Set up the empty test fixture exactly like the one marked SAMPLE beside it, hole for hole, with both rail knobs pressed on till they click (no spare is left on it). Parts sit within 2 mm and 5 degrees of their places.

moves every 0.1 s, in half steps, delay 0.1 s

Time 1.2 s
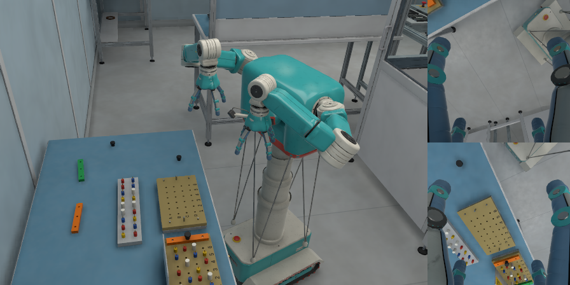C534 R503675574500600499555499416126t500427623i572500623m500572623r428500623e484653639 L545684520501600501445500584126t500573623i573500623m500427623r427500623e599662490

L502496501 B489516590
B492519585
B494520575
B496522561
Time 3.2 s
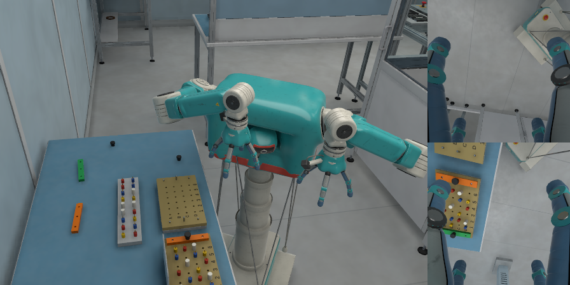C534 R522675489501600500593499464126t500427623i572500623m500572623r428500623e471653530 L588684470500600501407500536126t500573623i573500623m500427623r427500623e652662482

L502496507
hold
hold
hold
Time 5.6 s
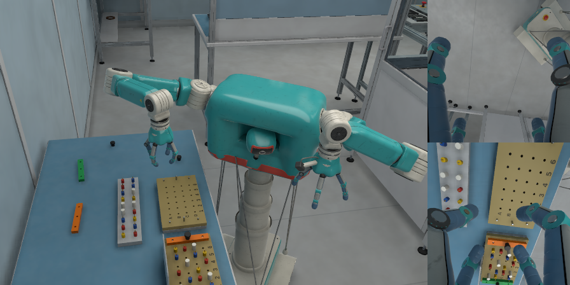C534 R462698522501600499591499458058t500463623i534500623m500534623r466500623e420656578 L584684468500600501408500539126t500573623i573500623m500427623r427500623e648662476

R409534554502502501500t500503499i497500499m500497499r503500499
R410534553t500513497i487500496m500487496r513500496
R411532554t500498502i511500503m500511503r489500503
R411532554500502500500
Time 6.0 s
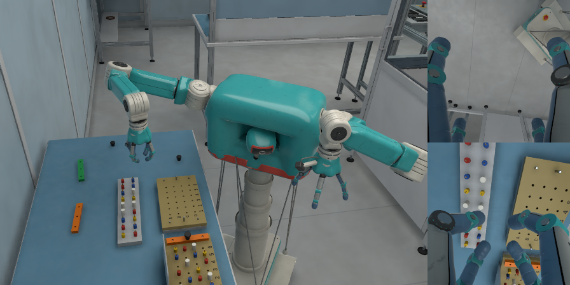C534 R442707534501600500590499457035t500473621i521500620m500521620r479500620e415659599 L584684468500600501408500539126t500573623i573500623m500427623r427500623e648663476

R409534554t500494502
R410534553
R411534554
R411534554499502502500
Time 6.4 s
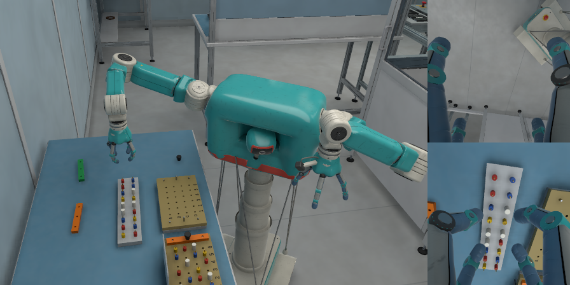C534 R422715545501600500590499456051t500467623i532500623m500532623r468500623e417659616 L584684468500600501408500539126t500573623i573500623m500427623r427500623e648662476

R409534554
R409534554502502501500
R410532553502502501500
R411532554
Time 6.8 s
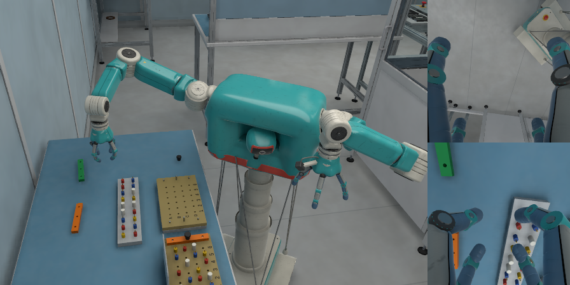C534 R403723557501600500589500455052t500467623i532500623m500532623r468500623e420657625 L584684468500600501408500539126t500573623i573500623m500427623r427500623e648662476

R411534554499502502500
R411536554
R413536553
R421546546500502500500
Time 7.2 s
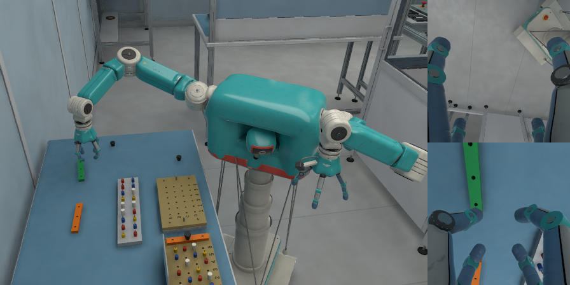C534 R386730567500600500589500454052t500467623i532500623m500532623r468500623e420658628 L584684468500600501408500539126t500573623i573500623m500427623r427500623e648662476

R434554539
R458550525
R481540513
R495522506
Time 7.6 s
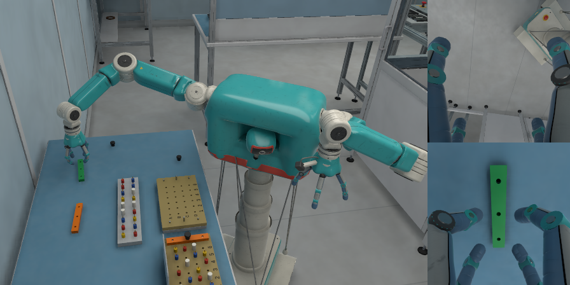C534 R371742575501600499589499454052t500467623i532500623m500532623r468500623e418662624 L584684468500600501408500539126t500573623i573500623m500427623r427500623e648662476

hold
hold
hold
hold
hold
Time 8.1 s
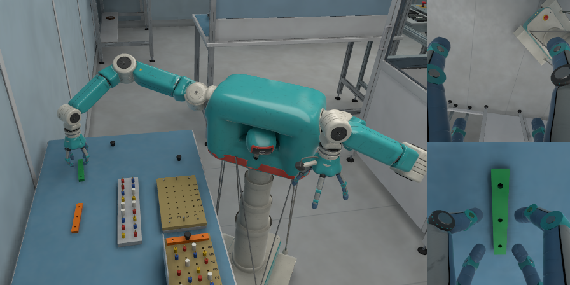C534 R371745575500600500589499454052t500467623i532500623m500532623r468500623e417664624 L584684468500600501408500539126t500573623i573500623m500427623r427500623e648662476

R500492500
hold
R502494501
hold
hold
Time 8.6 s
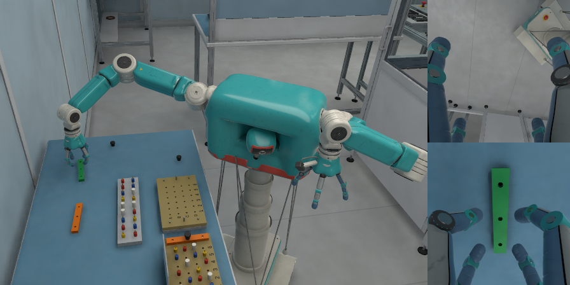C534 R371744575500600499589499454052t500467623i532500623m500532623r468500623e418663624 L584684468500600501408500539126t500573623i573500623m500427623r427500623e648662476

R504518498502498501500
R508538496502496501500
R507542498
R502534501
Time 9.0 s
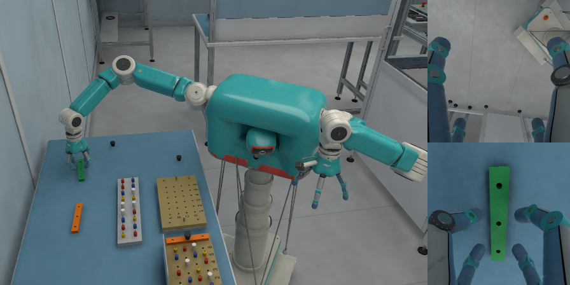C534 R372749575500600500589500455052t500467623i532500623m500532623r468500623e417665623 L584684468500600501408500539126t500573623i573500623m500427623r427500623e648662476

R499522502e496506489
R500514500
R501504498
hold
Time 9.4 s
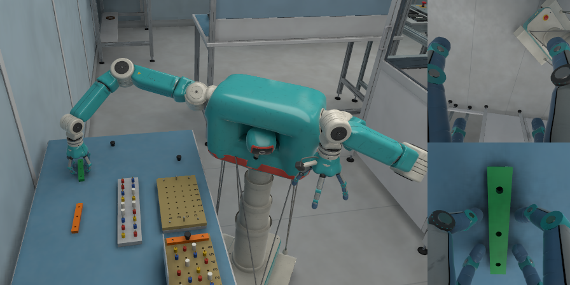C534 R372755574500600500589500455052t500467623i532500623m500532623r468500623e416667621 L584684468500600501408500539126t500573623i573500623m500427623r427500623e648662476

hold
Rt500505500i496500500m500496500r504500500
Ri495500500m500495500r505500500
Rt500506500
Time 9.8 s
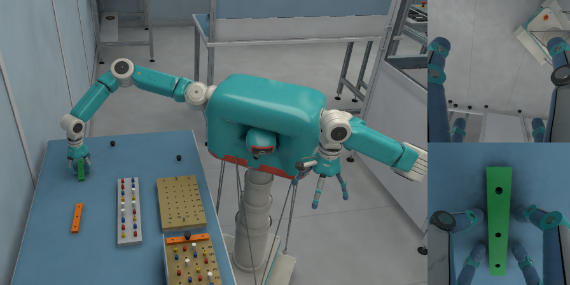C534 R372755574500600500589500455048t500470623i531500623m500531623r469500623e416667621 L584684468500600501408500539126t500573623i573500623m500427623r427500623e648662476

Rt500506500i495500500m500495500r505500500
Rt500505500i495500500m500495500r505500500
Rt500505500i495500500r505500500
Rt500506500i495500500m500495500r505500500
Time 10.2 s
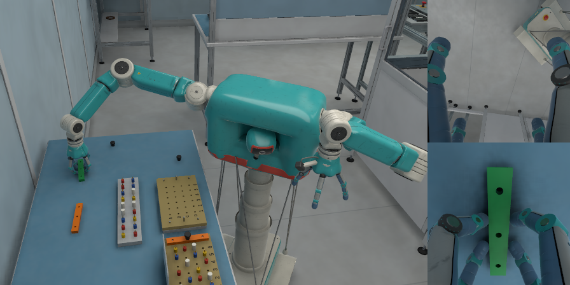C534 R372755574500600500589500455035t500476623i525500623m500525623r475500623e416667621 L584684468500600501408500539126t500573623i573500623m500427623r427500623e648662476

Rt500501500i500500501m500495500r505500500
Rt500502499i498500500m500499500r501500500
Rt500506497i493500497m500494497r506500497
Rt500510496i487500495m500490495r511500495
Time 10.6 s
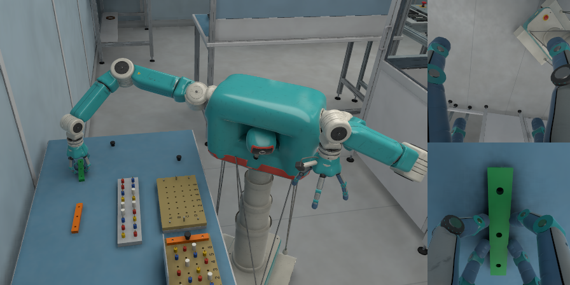C534 R372755574500600500589500455033t500478624i524500624m500524624r477500624e416667621 L584684468500600501408500539126t500573623i573500623m500427623r427500623e648662476

Rt500511495i485500493m500487494r513500494
Rt500510496i486500494
R502494501
R502480501500498500500i487500495
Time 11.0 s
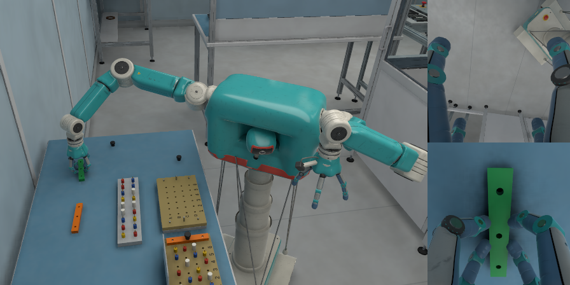C534 R372755574500600500589500455029t500479623i522500623m500522622r478500622e416667621 L584684468500600501408500539126t500573623i573500623m500427623r427500623e648662476

R504462498500494500500
R519444490498484499500
R537436476498474499500
R560450461500470500500
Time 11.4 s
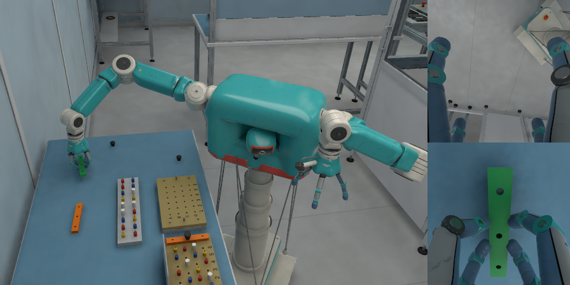C534 R375746573500600500593500463029t500479623i522500623m500522622r478500622e417664623 L584684468500600501408500539126t500573623i573500623m500427623r427500623e648662476

R579470448500470500500
R587486445500470500500
R588492443500470500500
R588494443500468500500
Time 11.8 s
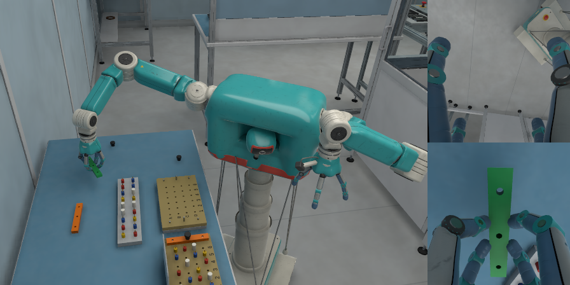C534 R391741562499600500599501485029t500479623i522500623m500522622r478500622e418661624 L584684468500600501408500539126t500573623i573500623m500427623r427500623e648662476

R590496442500468497500
R588496443500470497500
R588496443500470500500
R590496444500470500500e488514449
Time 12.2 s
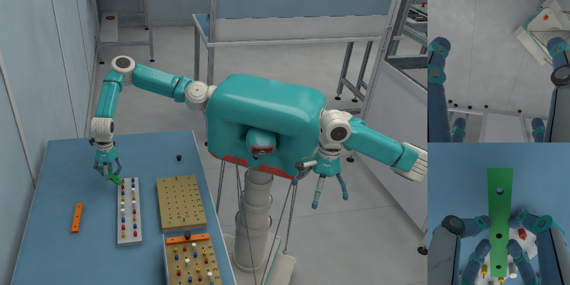C534 R408741550500600500600500506029t500479623i522500623m500522622r478500622e416664619 L584684468500600501408500539126t500573623i573500623m500427623r427500623e648662476

R590496444498468499500
R588494443498468499500
R588496443500470500500
R588496443500470500500
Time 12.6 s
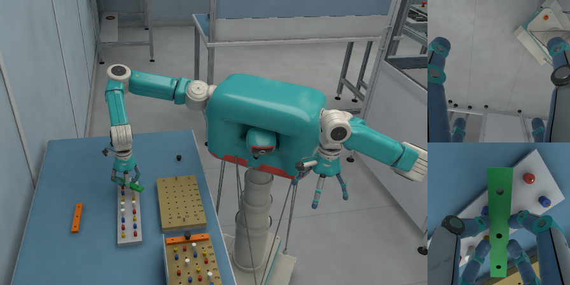C534 R430740536500600500595500532029t500479623i522500623m500522622r478500622e414668607 L584684468500600501408500539126t500573623i573500623m500427623r427500623e648662476

R588496443500468500500
R590494444500468500500e510520410
R590494444498470499500e518518406
R590496444498470499500e522516407
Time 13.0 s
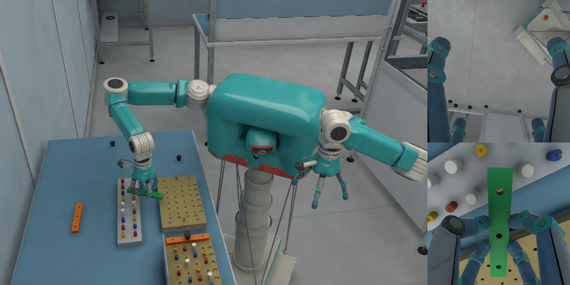C534 R449740524500600500585500553029t500479623i522500623m500522622r478500622e414673589 L584684468500600501408500539126t500573623i573500623m500427623r427500623e648662476

R588496443500470500500
R588494443500470500500
R588494443498468499500
R583496446500468500500
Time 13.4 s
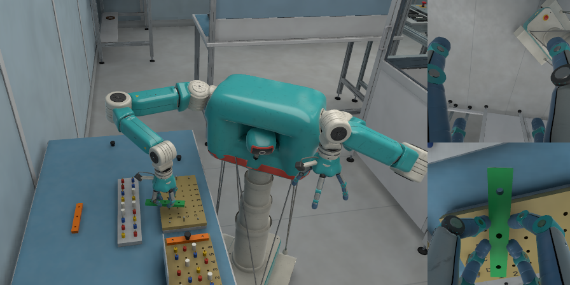C534 R468740511500600500571500571029t500479623i522500623m500522622r478500622e420677568 L584684467500600501408500539126t500573623i573500623m500427623r427500623e648663476

R576494451500470500500
R560496464500478500500
R540496476498486499500
R522496489i487499494m501489496r511499496
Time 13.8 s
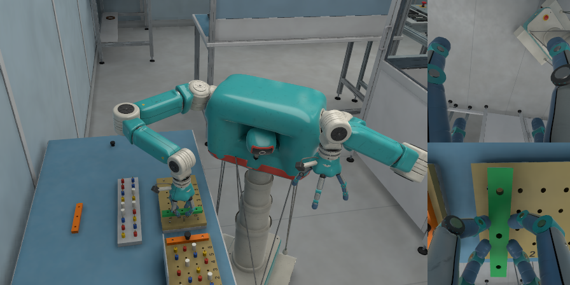C534 R483740501500600500556500583029t500479623i522500623m500522622r478500622e430680552 L584684467500600501408500539126t500573623i573500623m500427623r427500623e648663476

hold
hold
hold
hold
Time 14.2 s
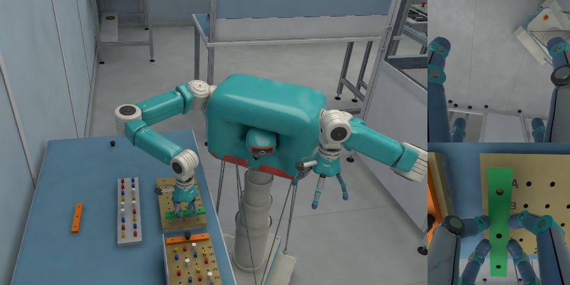C534 R485740500501600500554500584029t500479623i522500622m500522622r478500622e432680550 L584684468500600501408500539126t500573623i573500623m500427623r427500623e648663476

R497500497
R494504495499500502500
R497508497
R500510500
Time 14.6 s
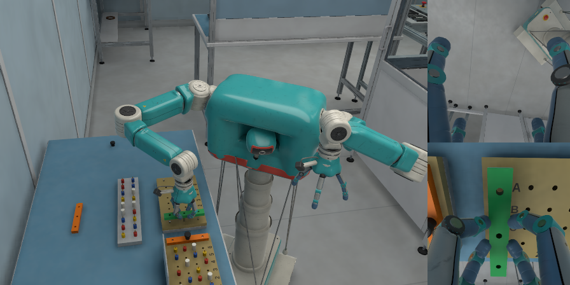C534 R484741499500600499554501584029t500479623i522500622m500522622r478500622e432680550 L584684467500600501408500539126t500573623i573500623m500427623r427500623e648663476

R502510501i487499495m501489496r511499496
R500510503i487499495m501489496r511499496
R500508503i487499495m501489496r511499496
R502508501i487499495m501489496r511499496
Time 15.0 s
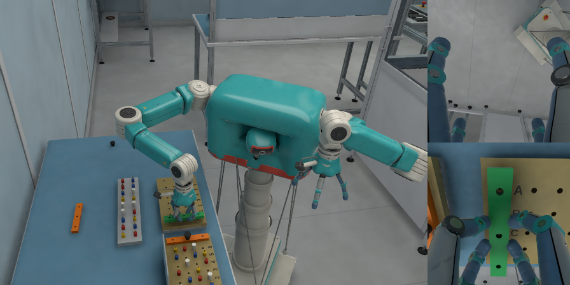C534 R484744499500600499554500584029t500479623i522500623m500522622r478500623e432682550 L584684467500600501408500539126t500573623i573500623m500427623r427500623e648663476

R502506501i487499494m501489495r511499495
R502506501i487499494m501488495r511499495
R502504501i487499494m501488495r511499495
R499502502i487499495m501489496r511499496
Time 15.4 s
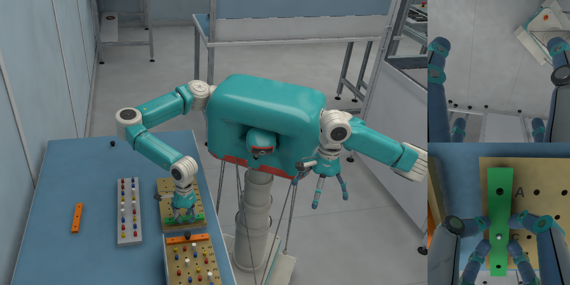C534 R484746499500600500554500584029t500479623i522500622m500522622r479500622e432683550 L584684467500600501408500539126t500573623i573500623m500427623r427500623e648663476

R500500503i487499495m501489496r511499496
Ri487499495m501489496r511499496
R502496501i487499494m501489495r511499495
Ri487499494m501489495r511499495
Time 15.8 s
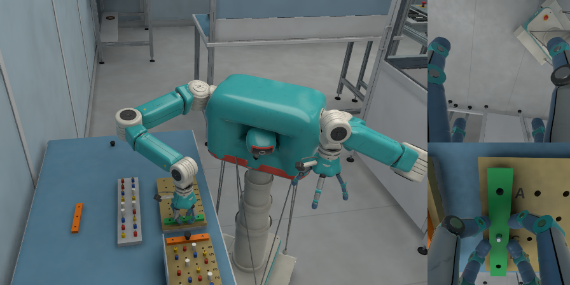C534 R484747500500600499554501584029t500479623i522500623m500522622r478500623e432684550 L584684467500600501408500539126t500573623i573500623m500427623r427500623e648663476

Rt500507497i490499496m501491497r509499497
Rt500502499i497500499m500497499r503500499
R500498500t500499500i501500500m500501500r499500500
Rt500498500i502500500m500502500r498500500
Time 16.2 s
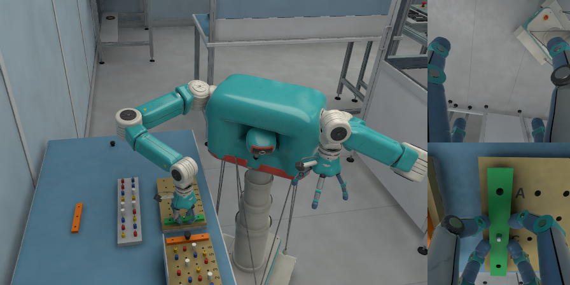C534 R484747499500600499554500584030t500479623i523500623m500522623r478500623e432684550 L584684467500600501408500539126t500573623i573500623m500427623r427500623e648663476

R500494503t500500499i500500499m500500499r500500499
R500482503t500499500i501500500m500501500r499500500e501486498
R497470500500502500500t500492500i506500500m500507500r493500500e500480500
R482466503500512500500t500488500i511500500m500512500r489500500e487478513
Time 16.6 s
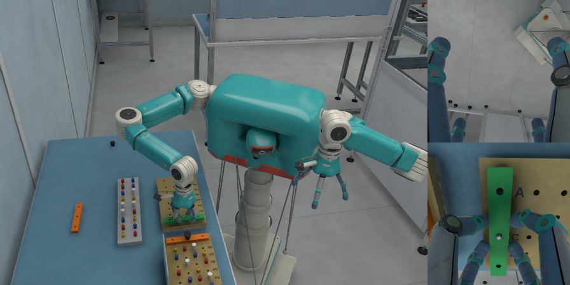C534 R484745499500600499554501584034t500477623i525500623m500524622r476500623e432683550 L584684467500600501408500539126t500573623i573500623m500427623r427500623e648662476

R462468505500524500500i509500500m500509500r491500500
R438476506500532500500t500496500i504500500m500504500r496500500
R422484506500536500500t500501500
R416494508500538500500t500501500
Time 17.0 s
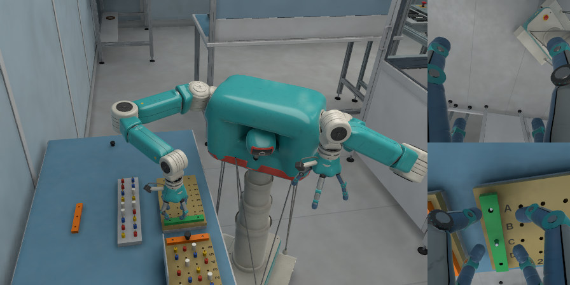C534 R474740500500600499569500572054t500466623i534500623m500534623r467500623e428679554 L584684467500600501408500539126t500573623i573500623m500427623r427500623e647663476

R414496507500538500500
R417496507500538500500
R416496508500540500500
R416496508500538500500
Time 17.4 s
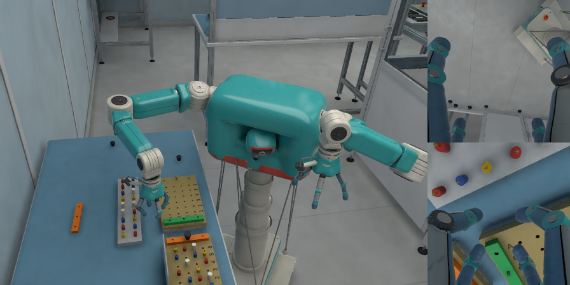C534 R455740501500600500587500549053t500467623i533500623m500534623r467500623e422678564 L584684467500600501408500539126t500573623i573500623m500427623r427500623e647663476

R414496507500538500500e485488534
R414498507500538500500
R414498507500538503500
R417498507500538503500
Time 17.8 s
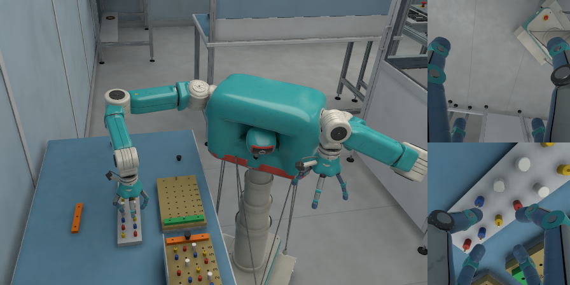C534 R436740503501600500597499522053t500467623i533500623m500534623r467500623e418677572 L584684468500600501408500539126t500573623i573500623m500427623r427500623e648662476

R417496507500538500500
R414494507500540500500
R416494508499540502500
R416496508499538502500
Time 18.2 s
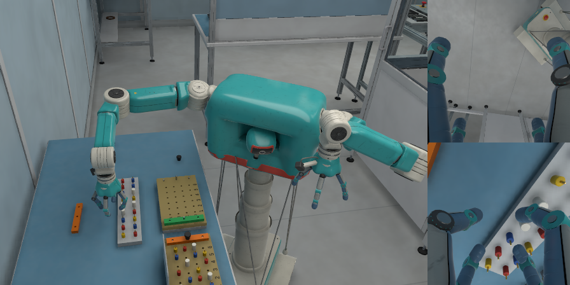C534 R418740504500600500600500493053t500467623i533500623m500534623r467500623e417677576 L584684468500600501408500539126t500573623i573500623m500427623r427500623e648662476

R414498507500538500500
R417498507500538500500
R418502505499538502500
R428510506499538502500
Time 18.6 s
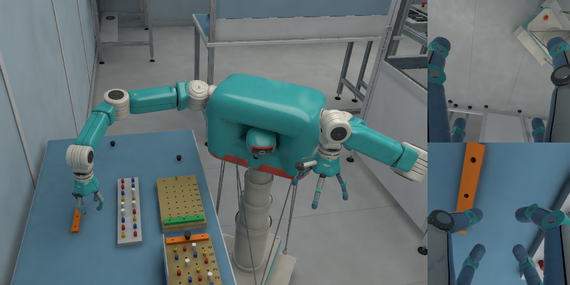C534 R399740505501600500594499465053t500467623i533500623m500534623r467500623e417678576 L584684467500600501408500539126t500573623i573500623m500427623r427500623e648662476

R441518506500536503500e508510478
R463522504500528503500
R483520502499518502500
R496512502500508500500
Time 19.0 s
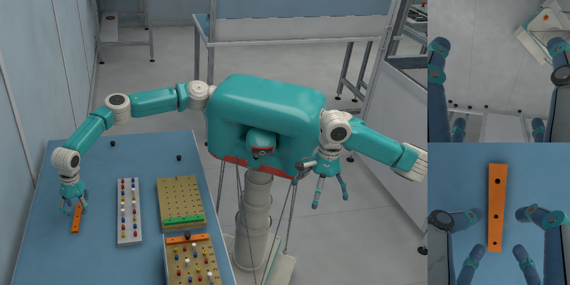C534 R388745506500600500583500444053t500467623i533500623m500534623r467500623e418681572 L584684467500600501408500539126t500573623i573500623m500427623r427500623e648663476

R499502502
hold
hold
R500512503
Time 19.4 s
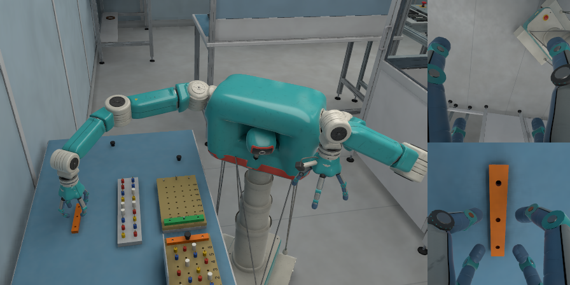C534 R388746506500600500582500442053t500467623i533500623m500534623r467500623e419682571 L584684467500600501408500539126t500573623i573500623m500427623r427500623e648663476

R500528503
R500532503
R500524500
R502518501
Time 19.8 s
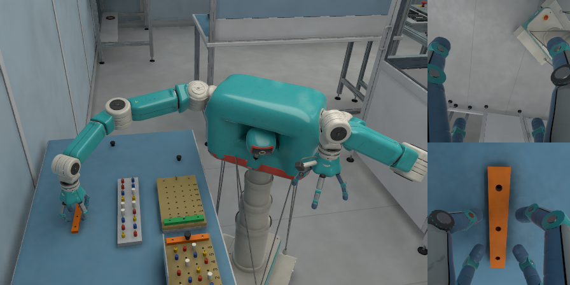C534 R388752506500600500582500442053t500467623i533500623m500534623r467500623e419685571 L584684467500600501408500539126t500573623i573500623m500427623r427500623e648663476

R502510501
hold
hold
R500496503t500504500i497500500m500497500r503500500
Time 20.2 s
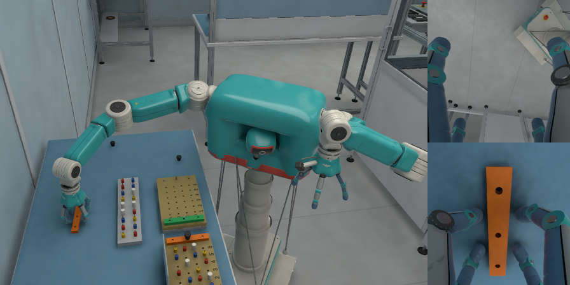C534 R388755506500600500582500442053t500467623i533500623m500534623r467500623e419687570 L584684467500600501408500539126t500573623i573500623m500427623r427500623e648663476

Rt500505500i496500500m500496500r504500500
Rr504500500
Rt500505500i496500500m500496500r504500500
Rt500505500i496500500r504500500
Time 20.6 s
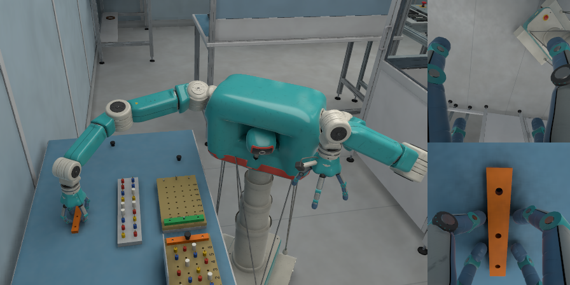C534 R388755506500600500582500442045t500472623i530500623m500530623r471500623e419687570 L584684467500600501408500539126t500573623i573500623m500427623r427500623e648663476

Rt500505500m500496500r504500500
Rt500505500i496500500r504500500
Rt500505500m500496500r504500500
Rt500505500i496500500r504500500
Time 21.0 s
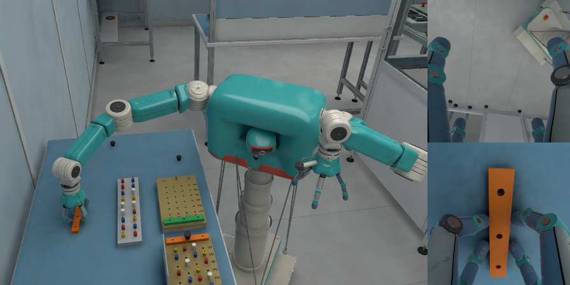C534 R388755506500600500582500442035t500478623i526500623m500526623r475500623e419687570 L584684468500600501408500539126t500573623i573500623m500427623r427500623e648663476

Rt500499500i501500501m500496501r504500501
Ri501500500m500501500r504500500
Rt500504499i496500499m500498499r503500499
Rt500509497i491500497m500492497r508500496
Rt500512496i486500495m500487495r512500494
Ri486500495m500487495r512500494
R502494501t500509496
